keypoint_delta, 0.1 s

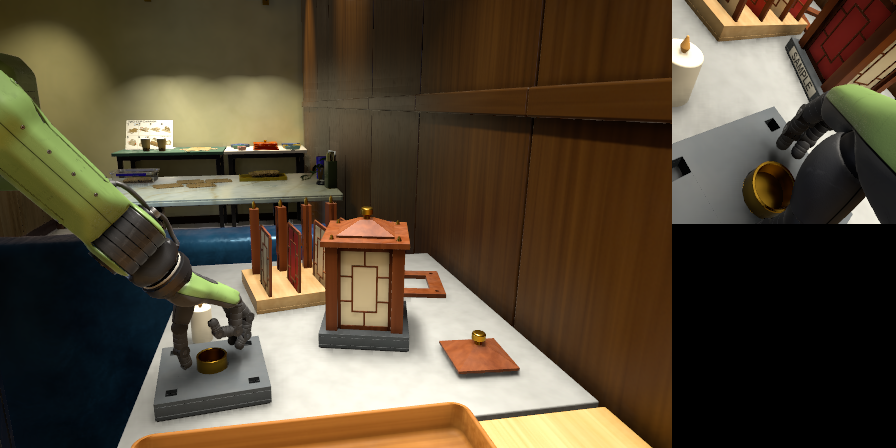R -183 346 626, 1 100 2, 71 -2 71, 66, tips 15 6 124, 24 87 125, 6 88 125, -10 40 66. Base. Camera 402, 0 25 97, 100 0 0

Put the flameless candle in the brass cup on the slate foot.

R499480501500500500500500500t500500500i500500500m500500500r500500500 B500500500
